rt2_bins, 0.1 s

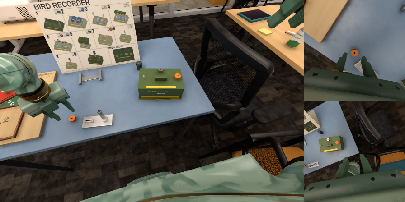R 364 -330 358, 34 -5 -94, -17 -98 -1, 34. L 451 254 62, 0 1 -100, 47 -88 0, 44. Base. Camera 172 -16 470, 53 -13 -84, -23 -97 0

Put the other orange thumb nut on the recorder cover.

0 128 128 128 128 128 128 175 128 128 124 128 128 128 154 128 128 128
